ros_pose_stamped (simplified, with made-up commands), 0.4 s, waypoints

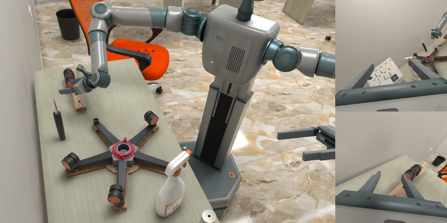R 553 -628 136, 10 -83 -55, -99 -15 5, 75. L 562 405 466, 68 -73 -7, -69 -60 -41, 128. Base. Camera 1264 358 1092, -64 -35 -68, -56 82 9
right_pose: {position: {x: 0.5528, y: -0.6285, z: 0.1361}, orientation: {x: 0.673, y: -0.566, z: 0.347, w: 0.326}}
right_gripper: {position: 0.0749}
left_pose: {position: {x: 0.5620, y: 0.4047, z: 0.4660}, orientation: {x: 0.593, y: -0.429, z: 0.669, w: 0.134}}
left_gripper: {position: 0.1280}
base: {forward: 0.0000, left: 0.0000, turn_left: 0.000}

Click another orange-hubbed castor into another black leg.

right_pose: {position: {x: 0.4541, y: -0.7435, z: 0.1266}, orientation: {x: 0.507, y: -0.719, z: 0.243, w: 0.409}}
left_pose: {position: {x: 0.5622, y: 0.4047, z: 0.4658}, orientation: {x: 0.592, y: -0.429, z: 0.669, w: 0.133}}
